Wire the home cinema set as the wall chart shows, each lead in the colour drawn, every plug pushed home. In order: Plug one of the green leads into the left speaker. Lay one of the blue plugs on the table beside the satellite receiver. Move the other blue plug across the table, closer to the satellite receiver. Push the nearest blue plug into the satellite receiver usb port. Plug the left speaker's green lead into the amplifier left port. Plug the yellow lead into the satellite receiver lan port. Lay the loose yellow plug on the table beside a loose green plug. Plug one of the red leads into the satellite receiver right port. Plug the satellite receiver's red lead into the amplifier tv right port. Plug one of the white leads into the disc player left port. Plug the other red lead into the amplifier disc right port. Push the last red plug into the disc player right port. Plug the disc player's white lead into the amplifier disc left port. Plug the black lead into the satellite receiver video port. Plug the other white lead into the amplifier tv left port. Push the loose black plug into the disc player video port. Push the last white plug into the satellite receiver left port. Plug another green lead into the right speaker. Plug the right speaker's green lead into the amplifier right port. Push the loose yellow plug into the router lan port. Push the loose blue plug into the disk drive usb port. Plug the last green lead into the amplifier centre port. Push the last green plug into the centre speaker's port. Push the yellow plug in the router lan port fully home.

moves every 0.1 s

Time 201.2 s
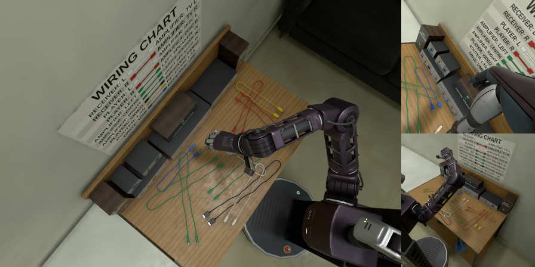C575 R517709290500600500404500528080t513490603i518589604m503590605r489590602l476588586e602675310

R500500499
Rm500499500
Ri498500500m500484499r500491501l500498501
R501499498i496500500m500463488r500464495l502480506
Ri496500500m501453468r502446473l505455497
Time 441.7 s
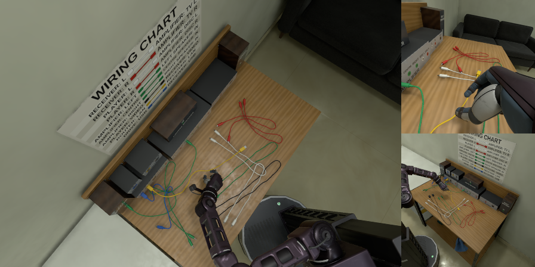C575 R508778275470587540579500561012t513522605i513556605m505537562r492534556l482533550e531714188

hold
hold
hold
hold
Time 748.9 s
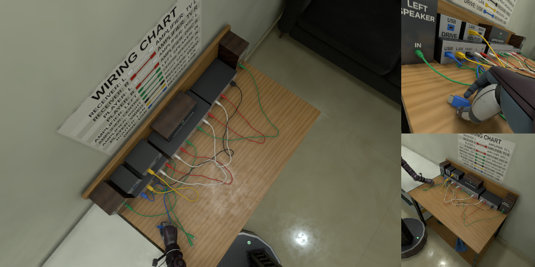C575 R455805217453584527511476596009t513524605i513554605m505536563r492534556l482533550e469723143

R501498500511500499500t502521493i503481493m500500497r500500497l500500498e504516484
R501498499514500499500t503531486i505472486e505520483
R500498499515500498500t502519491i503483492m500500497l501500498e505520486
R500498496516500498500t502510496i502491497m500500497r500500498l501501498e505518487
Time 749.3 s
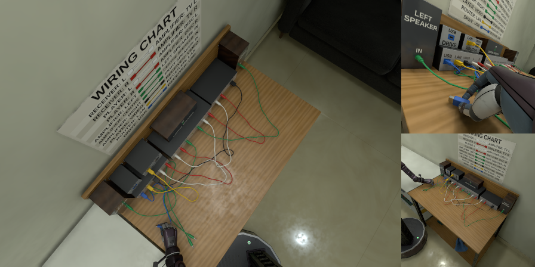C575 R455804218455579542510458590000t512532603i515547604m505537560r492534553l482533548e471730136

R500499493516500499500t502507498i499494498r500500498
R501499493506501500500t503504499i497496499m500500497r500500498l500500498e504505491
R500499494495501501500t503502499i498499499r500500498l500500498e499491502
R500500497489500501500t503501500i500501500m500500497r500500498
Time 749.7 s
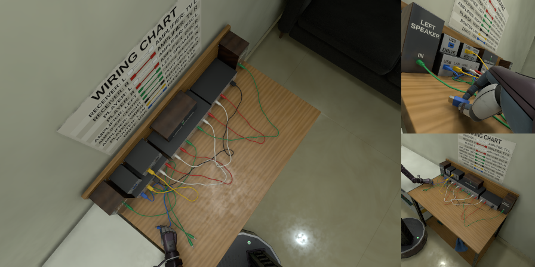C575 R454803215455575549511450586000t513530603i513548604m505537556r492534551l482534546e473732133

R501502498488500501500t502500500i500501500m500501499r500501499e497486507
R501500499492500501500t501500500
Rt500502499i500497499m500500501
hold
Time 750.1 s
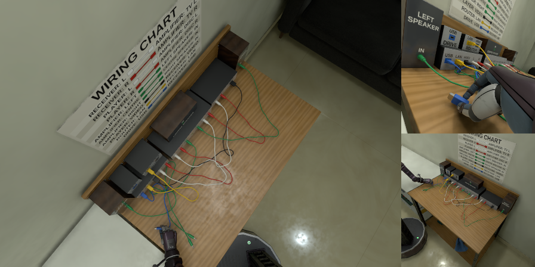C575 R454804215454579540511460591001t514530603i513550604m506537555r492535550l482534545e472728135

Rt500504499i501494499m500500499r499501499
R501499499t500504499i501495499l500501499
R501498500t500501500i500499500m500500499r500500499l500500499
R501496500t500499500i500502500m500500501r501499501l500499500
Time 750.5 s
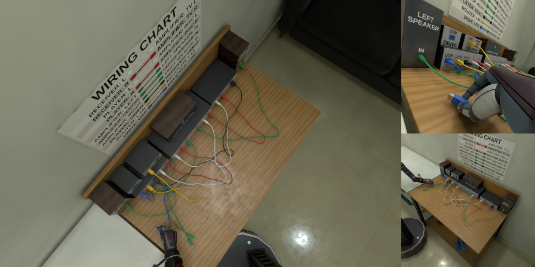C575 R454804215454580540511460591001t514530603i514549604m506537554r491535549l482535544e472728135

R501495500t500499500l500499501
R500496500
R500497500
hold
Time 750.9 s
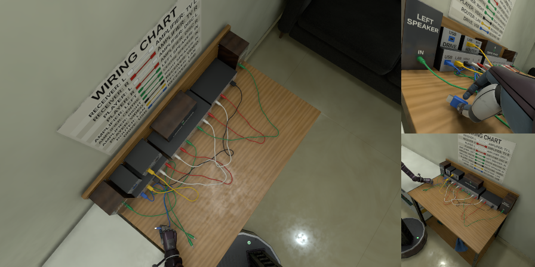C575 R454803215454580540511460591002t514529604i514551604m506537555r492534550l482533545e472727135

R501499499t500498500i500501500m500500502r500500501l500500501
Rt499497501i499503501m500499504r499500503l501499502
Rt499496501m500499504r499500504l501499502
R500499499501499500500t499496501i499503501m500500504l501499502
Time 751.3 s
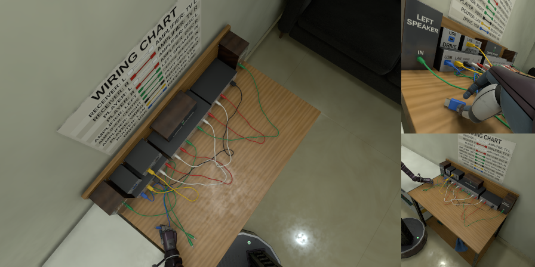C575 R454803215454580540511460591006t513526604i513553605m506536559r492534552l482533547e472727135

R499499498501495500500m500500502
R498499497501494500500i500502500m500500502r500500502l500500502
R498501496500496500500
R498501496
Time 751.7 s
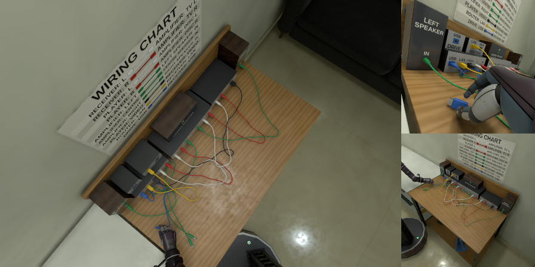C575 R453803214452579538505459591009t513524605i513555606m506536562r492534555l482532549e472728135

Rl500500501
hold
R501500499
hold
hold
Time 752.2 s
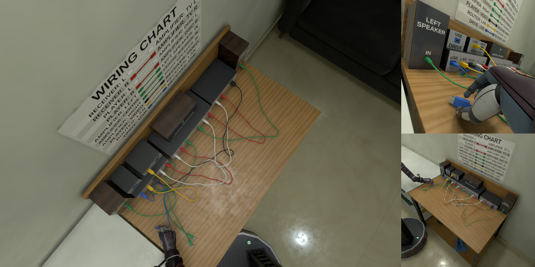C575 R453803214452579537505460591010t513524605i513556605m506536562r492534555l482532550e472728135

R501501498497500501500e500499499
R501502496494500501500e500497500
hold
hold
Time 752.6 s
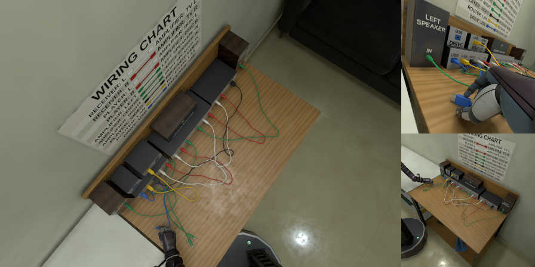C575 R453804213451581533505464593010t513523605i513556606m506536562r492534555l482532550e472727135

R501500499
hold
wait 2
Rt500505500
hold
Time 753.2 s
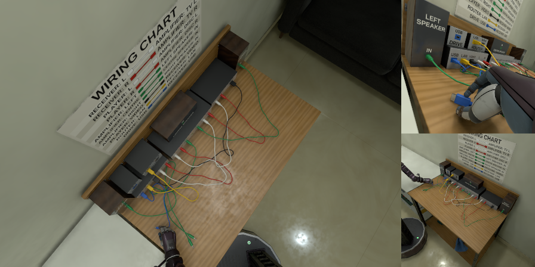C575 R453804213451581533505465593008t513526605i513556606m506536562r492534555l482532550e472727135

hold
hold
hold
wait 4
R500501500503500500500
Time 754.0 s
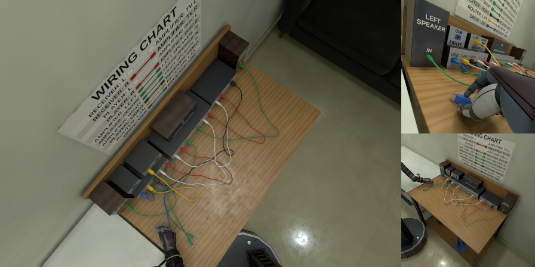C575 R453804213451581534505464593005t513528605i513556606m506536562r492534555l482532550e472727135

R501502501507500499500e502511494
R501502501
R501502501502500500500
R501501502499500500500
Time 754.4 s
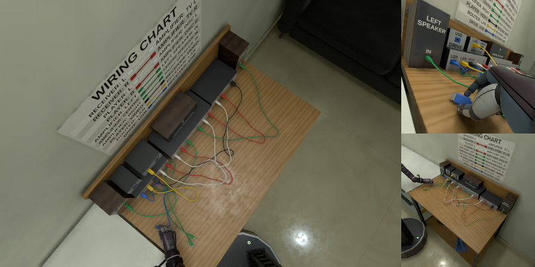C575 R453805214452579538505459591006t513528605i513557606m506536562r492534555l482532550e472731134

R501501502497500500500
R501501502495500501500
R501500501494500501500
R500500500496500500500e498494505
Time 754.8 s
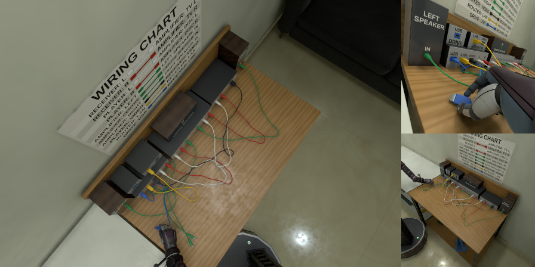C575 R453805215451581533505465594005t513529605i513557606m506536562r492534555l482532550e471728137

Rt499499500e500499500
hold
Rt499498500
Rt499504500
hold
Rt500502500
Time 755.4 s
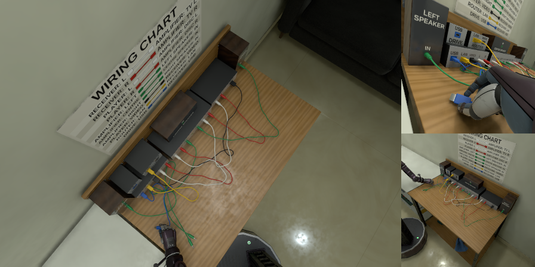C575 R453805214452581532505466594003t513531605i513557606m506536562r492534555l482532550e471727137

Rt500502499i500493499r500500499l500501499
Rm500500498r500500498l500501498
Rt500503499i501492499
Rt500504499m500500497r500500498l500500498
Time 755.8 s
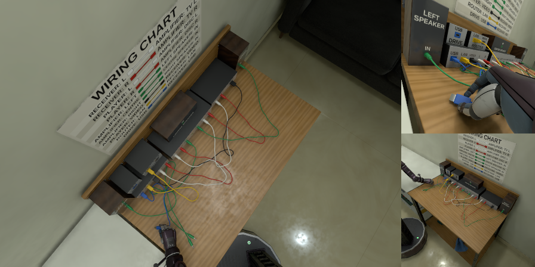C575 R453805215452581532505466594003t513530604i512555606m506536560r492534554l482533548e471727137

Rr500500498
Ri501494498m500500498r500500498
Rl501501499
hold
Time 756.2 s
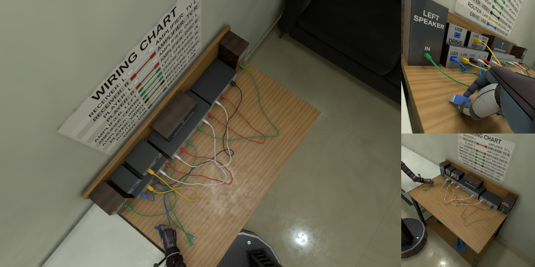C575 R453805215452581532505466594002t513531604i513554605m506536558r492534552l482533547e471727138

R500501499501500500500
R500501498508500500500e504514489
R501502496514500499500
R501502497e504515492
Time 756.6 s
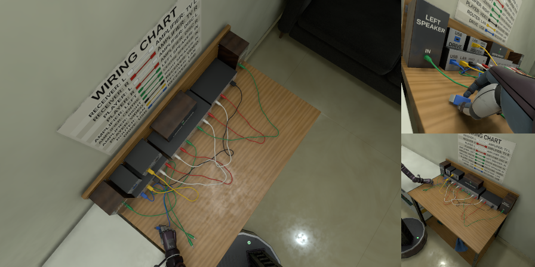C575 R453805214452578541505456590001t513531604i513554605m506536558r492534552l482534546e473733133

R500502500502500500500e496500504
R500501503497500501500i500495499
R501501503495500500500
R501501504494500500500
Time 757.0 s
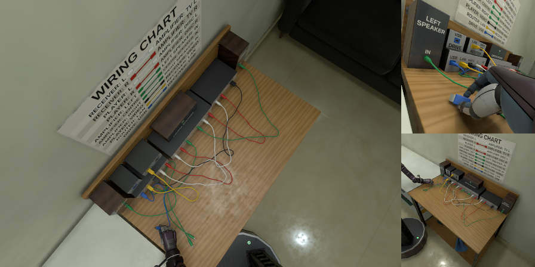C575 R453805215452578540505457590001t514532604i513554605m506536558r492534552l482534546e471731135

R501502503493500500500e496492510
R501502502
hold
R500502501
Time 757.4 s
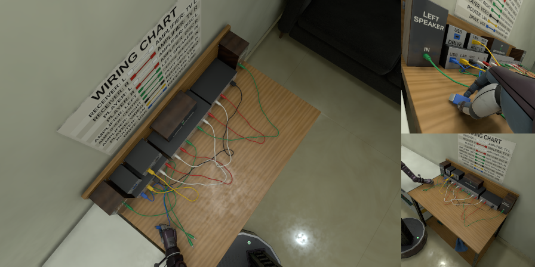C575 R453805215452580535505463593001t515532604i513554605m506536558r492534552l482534546e471729138

hold
Rt500498500i500499500
Rt500499500i500501500
Ri500499500
Rt500498500i500499500
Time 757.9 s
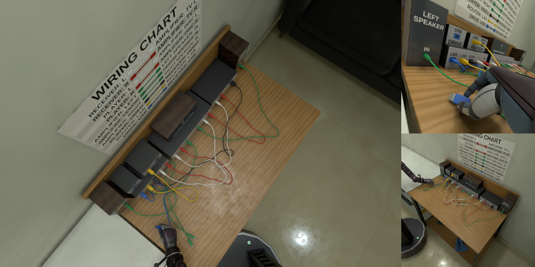C575 R453805215452580535505463593002t515531604i513555606m506536558r492534552l482534546e471729138

hold
hold
hold
hold
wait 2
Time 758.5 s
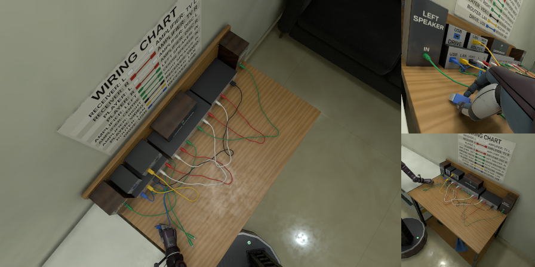C575 R453805216452580535505463593003t516530604i513555606m506536558r492534552l482534546e471729138

R500500501494500500500t497501501m499500505r500500504l500499504e498494507
R500500503489500501500e495485515
R500500503487500501500t497502501e495484519
R500501503486500500500t498504500e496484521
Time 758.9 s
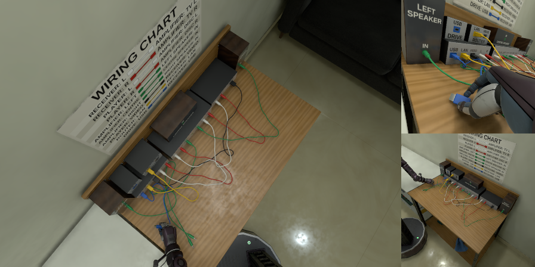C575 R453805216451584522505477597002t514532605i513556606m505536562r492534555l482533550e469724143

R500502503486500500500t498504500
R500503503487500500500t498505500e496483526
R500503503487500501500t498504498i500493498m500500499r500500499l500500499e497485525
R500503503487500500500m500500498r500500498l500500498
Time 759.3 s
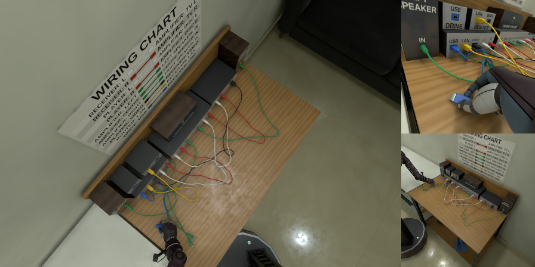C575 R453805217450586506505497600000t515533605i512556606m505536562r492534555l482533550e468716153

R500504502492500500500t498505498i501491498m500500497e499492518
R500503500497500500500r500500498l500500498e500501505
Rm500500498r500500498l500500498
R500503499
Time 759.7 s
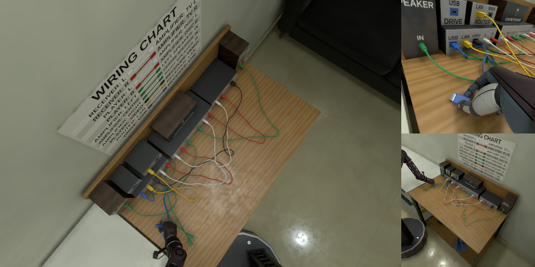C575 R453805217449586501505502600000t515533605i513555606m505536559r492534552l482533547e468713158

R500503499501500499500
R500502498507500499500m500501498r500501499l500501499e499510484
R501500497513500499500e501520471
R501500495516500499500e503525465
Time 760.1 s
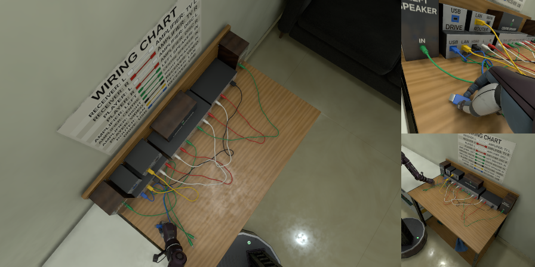C575 R453805217450586512505489599001t515532605i513554606m505537557r492535551l482534546e468717152

R500501495517500499500e505528464
R500501495517500499500e507529466
R501501495515500499500e508526471
R501501497510500500500e505517484
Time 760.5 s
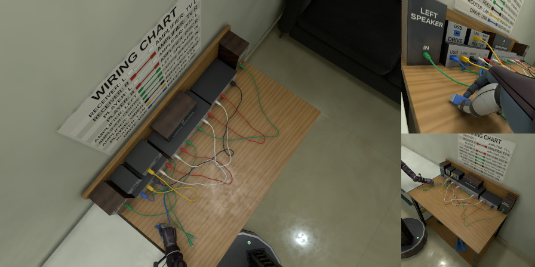C575 R453805216451582531505467594000t514533605i513554606m505537557r492535551l482534546e471727138

R501501498
hold
hold
Rt500499500i500499500
Rt501499500i500499500
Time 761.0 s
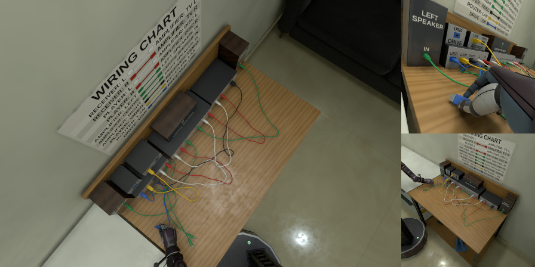C575 R453805215451581532505466594001t514533605i513554606m505537557r492535551l482534546e471729136

Ri500499500
Rt501499500i500499500
hold
hold
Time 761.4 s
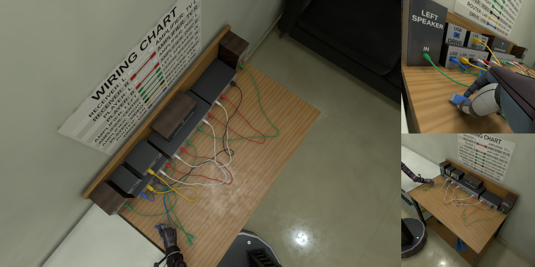C575 R453805216451581532505466594002t516532605i513555606m505537557r492535551l482534546e471729136

hold
hold
hold
R501499500495500500500t500492500
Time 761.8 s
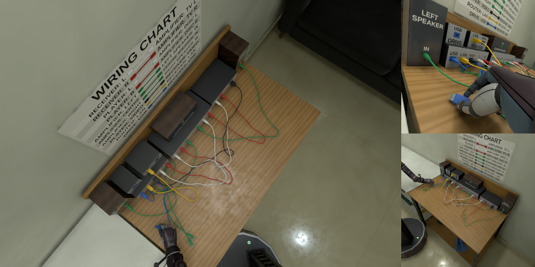C575 R453805215451581532505466594003t516531605i513556606m505537557r492535551l482534546e471729136

R501499500490500500500i500499500
R501499500487500501500t500492500e494477523
R501498500488500501500t499496500e496480519
R501498499492500500500
